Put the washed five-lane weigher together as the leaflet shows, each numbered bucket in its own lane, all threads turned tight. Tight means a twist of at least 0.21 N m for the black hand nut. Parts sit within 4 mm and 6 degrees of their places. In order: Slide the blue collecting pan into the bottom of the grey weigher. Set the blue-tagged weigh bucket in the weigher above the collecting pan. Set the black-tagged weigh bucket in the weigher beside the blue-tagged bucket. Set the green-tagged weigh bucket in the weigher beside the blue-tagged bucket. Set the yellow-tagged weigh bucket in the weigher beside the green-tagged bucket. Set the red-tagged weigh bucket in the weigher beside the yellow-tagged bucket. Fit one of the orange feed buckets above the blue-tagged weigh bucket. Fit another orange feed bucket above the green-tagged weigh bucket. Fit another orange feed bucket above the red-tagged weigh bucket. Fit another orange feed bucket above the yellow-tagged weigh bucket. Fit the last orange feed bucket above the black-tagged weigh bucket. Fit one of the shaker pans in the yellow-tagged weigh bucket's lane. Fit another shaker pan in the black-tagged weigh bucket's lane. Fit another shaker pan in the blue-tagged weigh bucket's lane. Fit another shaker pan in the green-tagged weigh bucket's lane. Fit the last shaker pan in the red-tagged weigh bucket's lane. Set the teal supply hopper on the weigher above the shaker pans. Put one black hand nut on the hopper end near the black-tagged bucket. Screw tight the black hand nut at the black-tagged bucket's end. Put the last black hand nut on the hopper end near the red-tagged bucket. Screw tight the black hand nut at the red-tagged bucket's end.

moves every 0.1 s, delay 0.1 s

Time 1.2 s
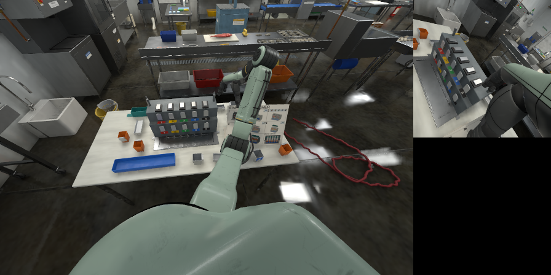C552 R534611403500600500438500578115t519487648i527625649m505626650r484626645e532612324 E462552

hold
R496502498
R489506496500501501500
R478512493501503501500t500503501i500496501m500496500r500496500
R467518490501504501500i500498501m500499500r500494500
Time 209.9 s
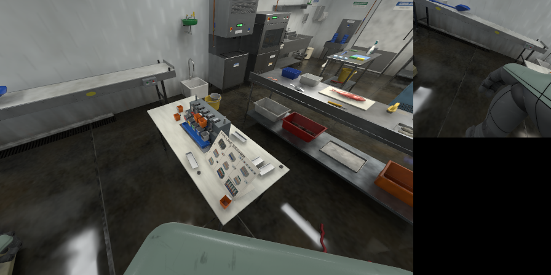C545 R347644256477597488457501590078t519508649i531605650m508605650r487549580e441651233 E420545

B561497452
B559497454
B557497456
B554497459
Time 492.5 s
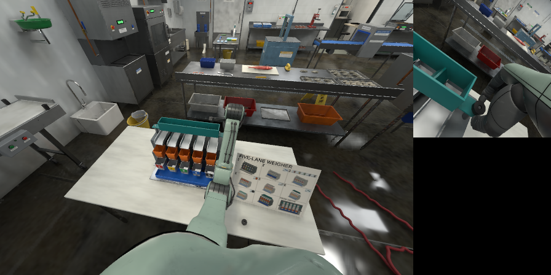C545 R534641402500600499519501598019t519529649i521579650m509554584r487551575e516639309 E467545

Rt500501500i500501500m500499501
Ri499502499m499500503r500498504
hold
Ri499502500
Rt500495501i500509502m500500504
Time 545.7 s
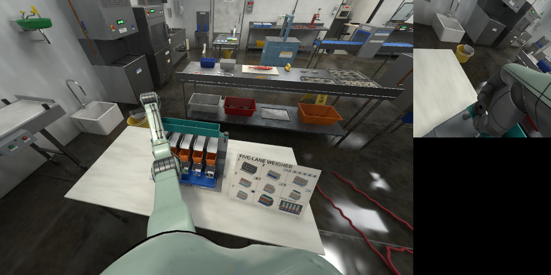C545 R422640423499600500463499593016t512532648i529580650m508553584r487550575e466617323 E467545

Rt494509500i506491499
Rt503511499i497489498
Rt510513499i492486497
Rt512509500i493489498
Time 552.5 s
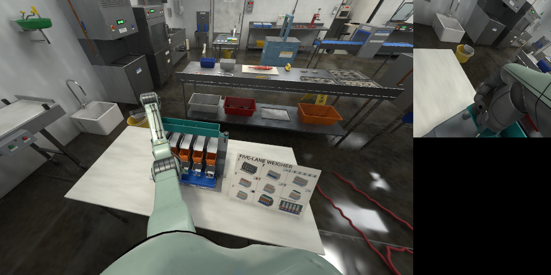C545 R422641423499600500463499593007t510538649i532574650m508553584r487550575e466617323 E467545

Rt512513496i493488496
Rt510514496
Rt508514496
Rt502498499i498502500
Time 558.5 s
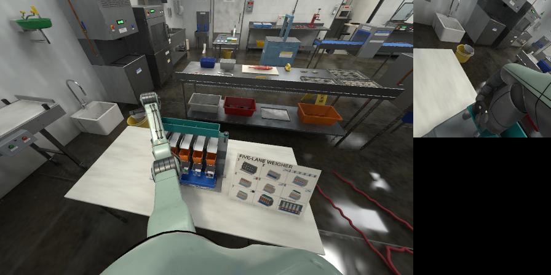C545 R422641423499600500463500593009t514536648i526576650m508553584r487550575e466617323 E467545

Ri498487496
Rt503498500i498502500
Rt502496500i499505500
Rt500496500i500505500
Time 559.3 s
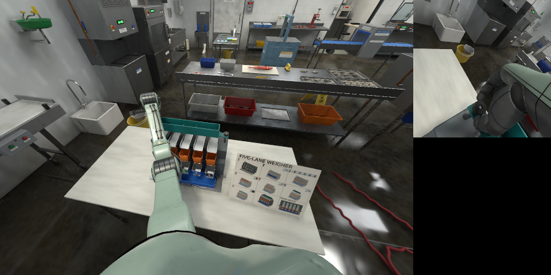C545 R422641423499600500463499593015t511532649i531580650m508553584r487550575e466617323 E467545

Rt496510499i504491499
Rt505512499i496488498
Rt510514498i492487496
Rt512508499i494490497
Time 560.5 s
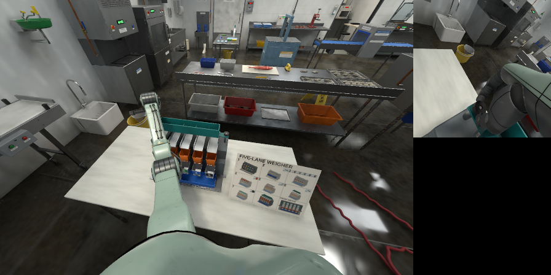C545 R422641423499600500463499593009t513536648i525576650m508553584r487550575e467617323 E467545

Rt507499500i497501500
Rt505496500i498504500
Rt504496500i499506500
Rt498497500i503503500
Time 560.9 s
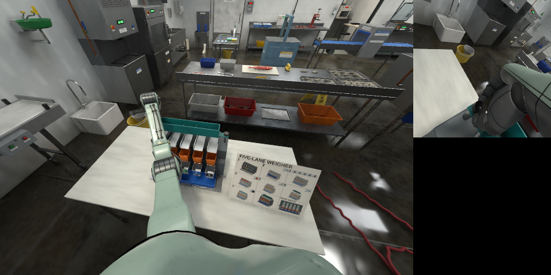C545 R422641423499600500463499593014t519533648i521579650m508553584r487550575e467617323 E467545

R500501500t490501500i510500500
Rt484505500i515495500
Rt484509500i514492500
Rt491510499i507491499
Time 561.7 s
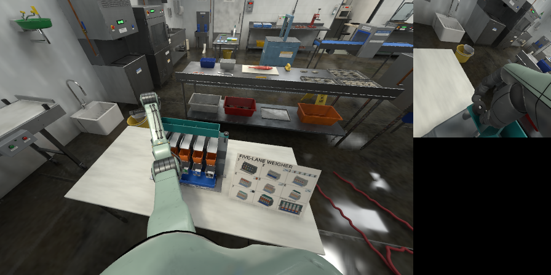C545 R422641423499600500463500593000t504543648i537570650m508553584r487550575e466617323 E467545

Rt512507499i494491497
Rt513506499i493491496
Rt514507498i493491496
R501500500500501499500t516508498i493491496
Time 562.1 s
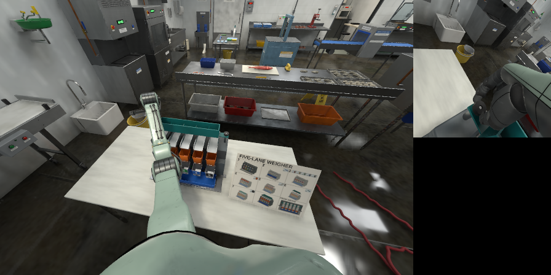C545 R422641423499600500463499593002t505541647i532572650m508553584r487550575e467617323 E467545

R501500500t517509497i493490496
Rt518510497i493490496
Rt519511497i494489496
Ri495489496
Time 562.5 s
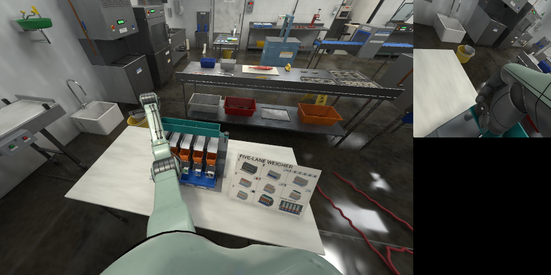C545 R421641423499600500462499593007t505537646i526574650m508553584r487550575e467617323 E467545

Rt516507499i496493497
Rt515499501i495502499
Rt515494502i496507500
hold
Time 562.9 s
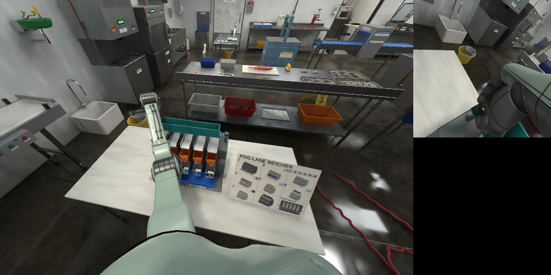C545 R421641423499600500462499592012t516534648i523577650m508553584r487550575e467617323 E467545

hold
hold
hold
R497500499500500500500
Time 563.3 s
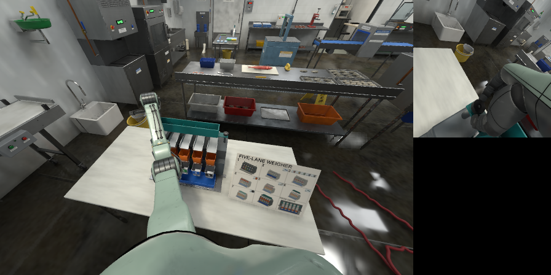C545 R422641423500600500464500593018t520531648i521581650m508553584r487550575e466617323 E466545

Ri499500500m500500502r500499502
Rt499500500m500499505r500498505
hold
Rt499499500i500503500
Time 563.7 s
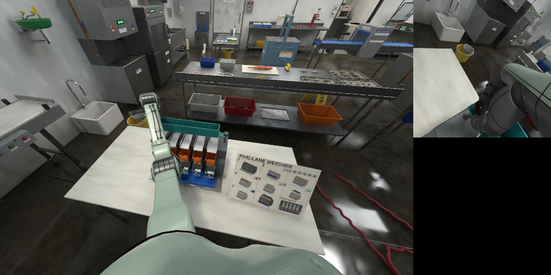C545 R422641423500600500464500593018t520530648i520582650m508553588r487549578e466617323 E467545

R501499500t500490502i500510501m499500510
Rt500479503i504525503m498514539
Rt500466500i506530501m497548556
Rt500467497i509530498m499563548
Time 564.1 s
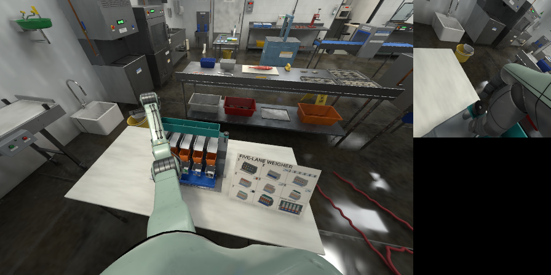C545 R422641423500600500464500593043t519516651i522600653m507557615r487548580e466617323 E467545

Ri507519497m502558522
Rt500489498i504511498
Rt500496499m502514499
hold
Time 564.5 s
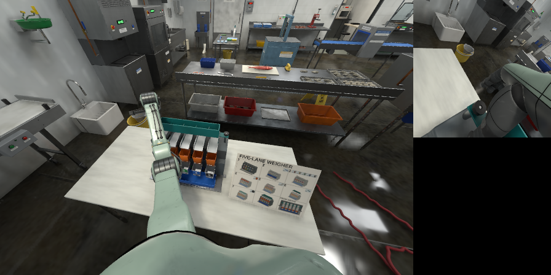C545 R422641423500600500464500593115t519488648i530625649m508622651r487548580e466617323 E467545

Rt500502501i500498501m500499500
R500500500500499500500
R499500500500497499500t500505501i501499500m500499500
R499500500500496498500i501497500m500498500
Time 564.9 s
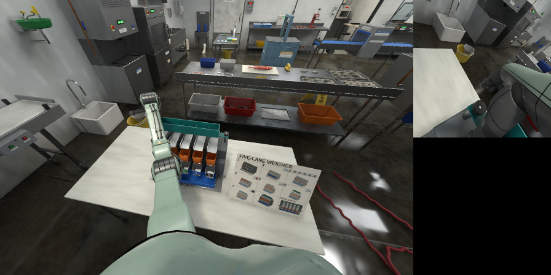C545 R422641423500600500462500592114t519490648i530622650m508623650r487548580e466617323 E467545

R500500500500496498500t500504501i500499500m500500499
R500500499500496499500t501510502i500496501m500495500r500500498
R500500499500495498500t500502500i500498500m500499500r500500501
R499500500500495498500t500502499i500495500m500496500r500500501
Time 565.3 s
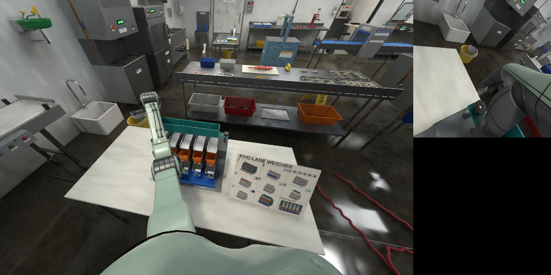C545 R422641423503600500457501590104t519497650i531619651m508620650r487548579e466616323 E467545

R499499500500495498500t500500499i500493499m500494500r500500501
R499500500500494498500t500505500i500491500m500491500
R500500500500494498500t500508500i500490500m500489500
R500500500500495498500t500511500i500490500m500489500
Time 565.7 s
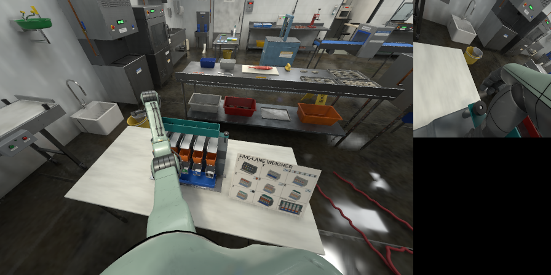C545 R422641423506600501449502586093t519500649i531610650m508613650r487548580e466615324 E467545

R499500500500495498500t500510500i500491500m500489500
R499500499500495498500t500510500i500491500m500489500
R499499500500495498500t500509500i500496500m500495500
R500499500500494498500t500509500i500496500m500495500
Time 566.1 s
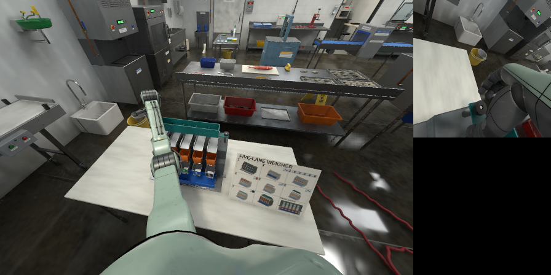C545 R422641423510600501442505581065t520514649i531598650m508598650r487548580e466613325 E467545

R500500500500494498500t499508500i500495500m500495500
R500501500500495498500t499508500
R500500500500496498500t498503500i500495500m500495500
R500500500500496499500t499503500i500494500m500495500
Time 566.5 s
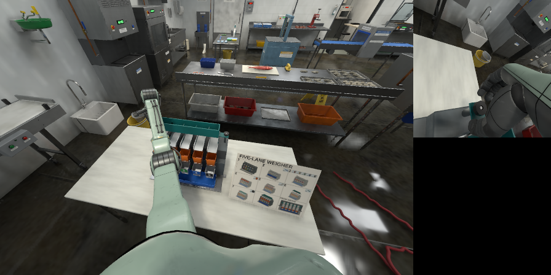C545 R422641423513599502436507576051t520523649i531593650m508593650r487548580e466611326 E467545

R500500500500496499500t499503500i500494500m500495500
Rt500504500i500494500m500495500
Rt500502500i500498500m500499500
Rt501509498i500495499m500496499r500500498
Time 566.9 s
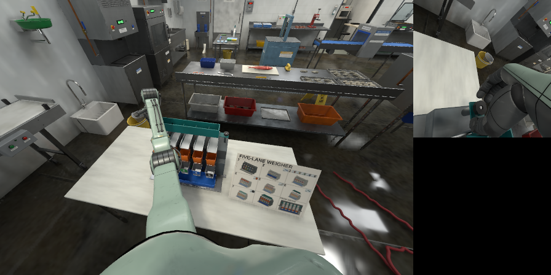C545 R422641423514599503433507574042t520526649i531586650m508587650r487548580e466611327 E467545

Rt500501500i500498500m500499500r500501500
Rt500503500i500495500m500496500r500500501
Rt499502500i500496500m500496500r500500501
Rt500504500i500495500m500495500
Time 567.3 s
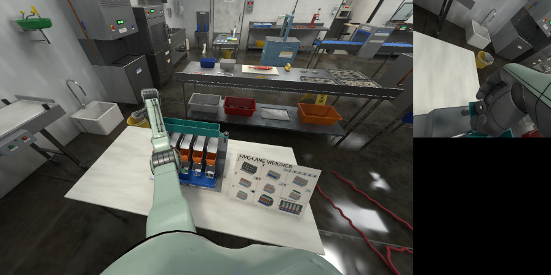C545 R422641423514599503433507574034t520530649i531581650m508584650r487549580e466611327 E467545

Rt500504500i500495500m500495500
Rt500503500i500495500m500496500
Rt500504500i500495500m501500500
Rt500502499i500498499m500498499
Rt501512497i499494498m500494498r500500498
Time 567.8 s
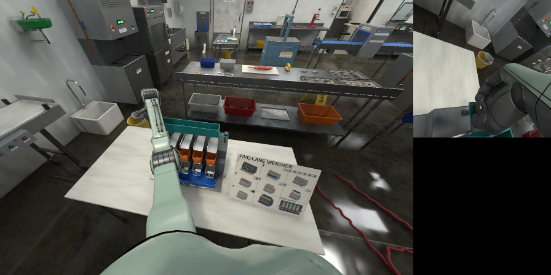C545 R422641423514599503433507574026t520533649i531576650m508581650r487549580e466611326 E467545

Rt501518495i499491497m500490497r500500496
hold
Rt501517495r500500496
Rt502520494i498490497m500489496r500500497
Rt502522493i498489496m499488495r500500497
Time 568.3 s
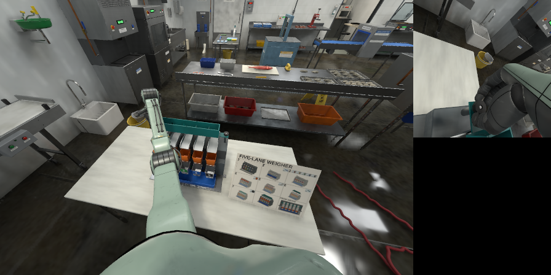C545 R422641423514599503433507574024t520535648i531575650m508580650r487549575e466611326 E467545

R499499499499505500500t502525492i498487496m499486495r500501497
R499499499499511500500m500487495r500501497
R499499499500515500500t503524492r500501497
R499499500500517500500r500501497
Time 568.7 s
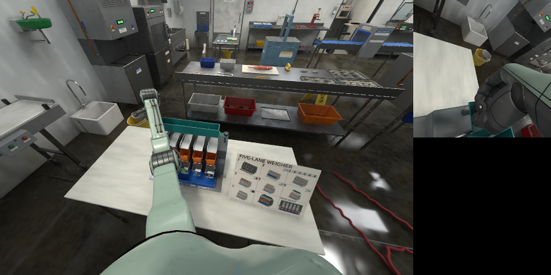C545 R422641423514599502440507579022t518536648i532575650m507578650r487549572e465611326 E467545

R499499500499518499500
R500499500499518499500t508525492r500501498
R500500501500518499500
R501499501500518499500
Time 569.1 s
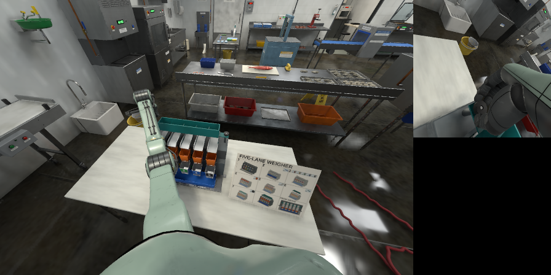C545 R421641423513599498462507592022t514535648i532573649m508580650r487551568e462612324 E467545

R501499501500518499500t512525492r500501499
R502499501499518499500m499485494
R503499501499518499500
R504499502500517499500
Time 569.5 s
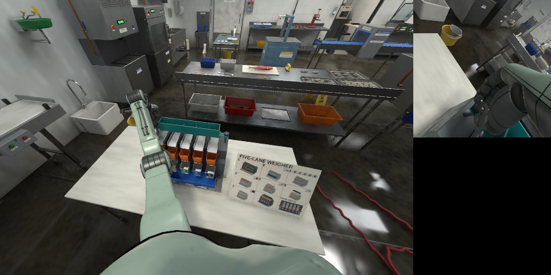C545 R421641423512599495487507599021t515537648i533572649m508581650r487552567e458610324 E467545

R504499501500511499500t513524492i496492497m499484493
R505499501
Rt516524492i496492497m499483493
hold
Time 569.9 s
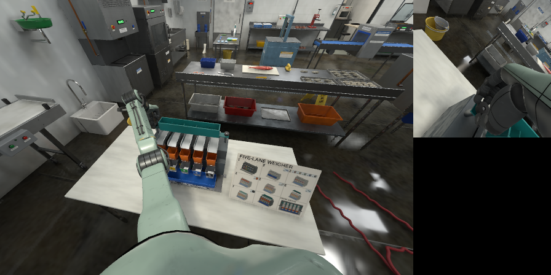C545 R421641423511599493501507600020t514537648i532571649m508581650r487552567e456608324 E467545

hold
R501499500500500500500t517524492
hold
hold
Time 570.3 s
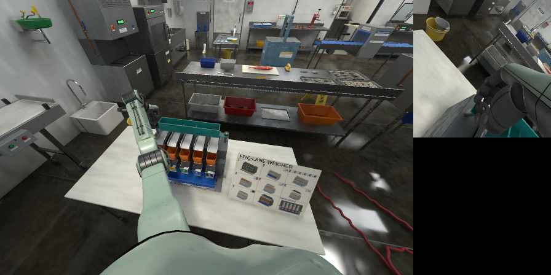C545 R420641423510599494500506600020t514537648i532571649m508581650r487552567e457608323 E467545

Rt512525491i496489496m500481492
R502499499t492517494i498490497m500484494
Rt490508497
hold
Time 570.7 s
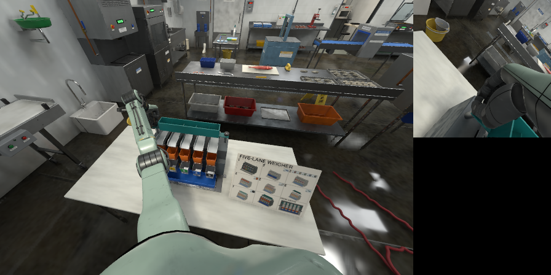C545 R420641423510599494500506600000t532553643i530568648m507578650r487552567e456608323 E467545

hold
R504499497t494503498i499497498m500488495r500500501
Rt492491502i500506500m501495497r500498505
Rt490478505i501515502m501503499r500498506
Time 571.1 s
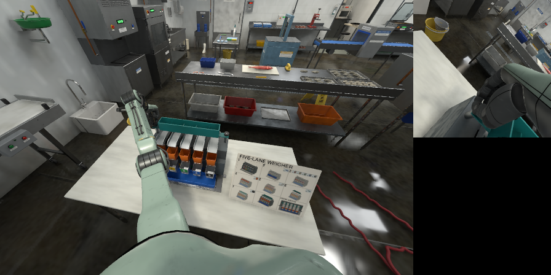C545 R420641423511599494501506600000t531553643i530567648m507579650r487552567e456608323 E467545

Rt489473506i501517503m501506500r500497509
R505499498t487473505i500513502m500506500r500498508
Ri500505500r500499506
Rt498497500
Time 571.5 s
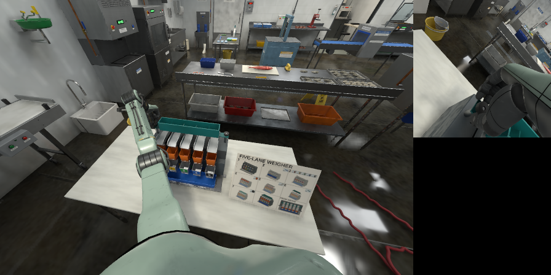C545 R420641423511599493501506600036t521529648i531584651m508584650r487548577e456608324 E467545

Rt500503500
R498500499t501504500
hold
hold
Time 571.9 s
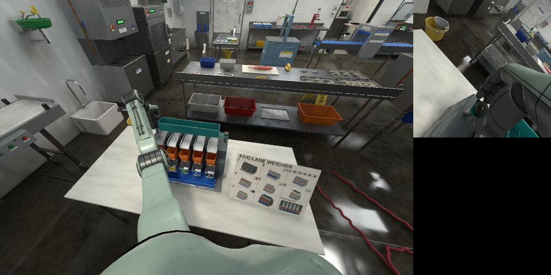C545 R420641423511599493501507600040t519527649i531585650m508585649r487548579e456608323 E467545

hold
R501500501
hold
hold
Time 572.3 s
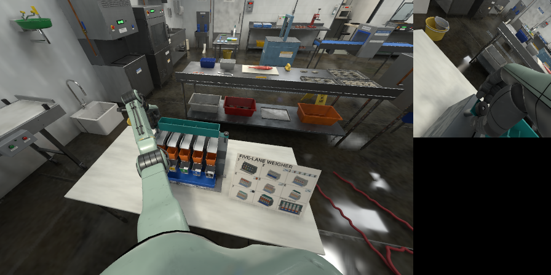C545 R420641423511599493501507600039t519527649i531585650m508585649r487548579e456608323 E467545

R501500500499502499500
R501500500499503499500
hold
hold
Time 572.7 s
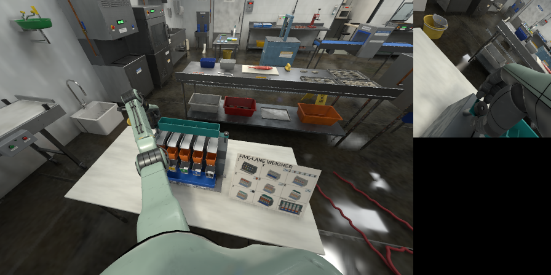C545 R421641423511599492503508600039t519527649i531585650m508585649r487548579e455607324 E467545

hold
R501492500
R502484501
R501477501
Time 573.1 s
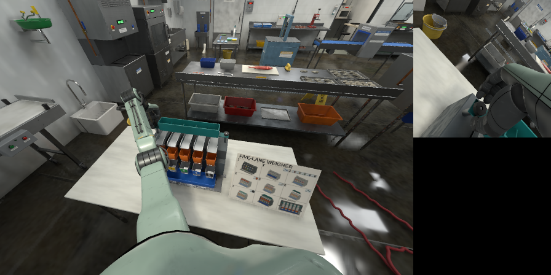C545 R421639423511599492503507600039t519527649i531585650m508585649r487548579e455606324 E467545

R498474500t500498500i500502500m500502500
R491469501499500500500t500494500i500505500m500505500
R485466502t500491500i500508500m500508500
R478461504t500489500i500510500m500510500
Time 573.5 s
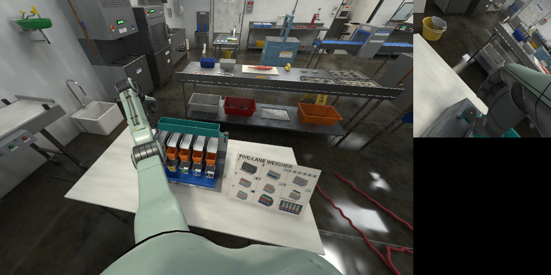C545 R419627423511599491504508600046t519524649i531589650m508589650r487548579e454599326 E467545

R475462504t500489500i500511500m500511500
R480470503t500488500i500511500m500511500
R487481502501500500500t501488500i500511500m500511500
R493491502t501488500i500511500m500511500
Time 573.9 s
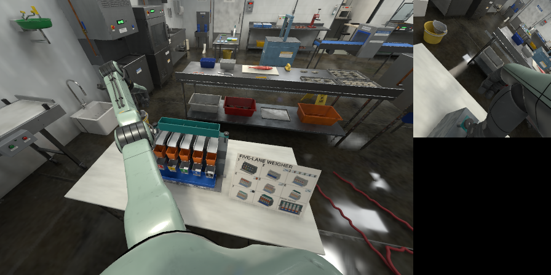C545 R410612425512599491504509600073t519510649i531602650m508602650r487548579e448579329 E467545

R498497501t500490500i500510500m500510500
Rt500494500
hold
hold
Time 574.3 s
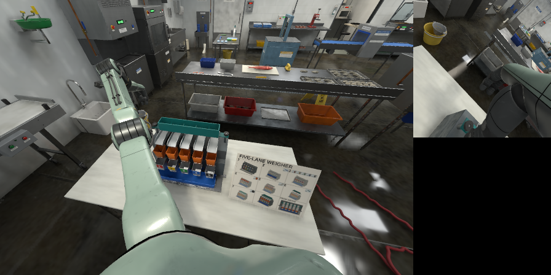C545 R409611425512599492504508600096t519499649i531613650m508613650r487548579e447576328 E467545

hold
hold
R499500500
hold
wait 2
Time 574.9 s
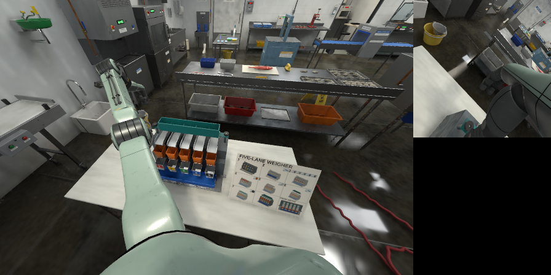C545 R408611425511599492504508600096t519498649i531614650m508614650r487548579e447576328 E467545

hold
hold
hold
hold
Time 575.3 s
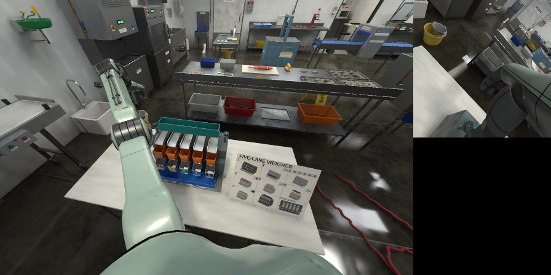C545 R408611425511599492504508600096t519498649i531614650m508614650r487548579e447576328 E467545

hold
hold
hold
hold
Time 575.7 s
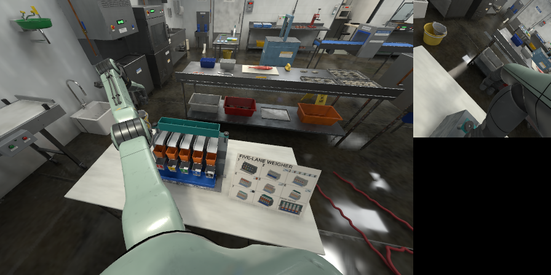C545 R408611425511599492504508600096t519498649i531614650m508614650r487548579e447576328 E467545

done
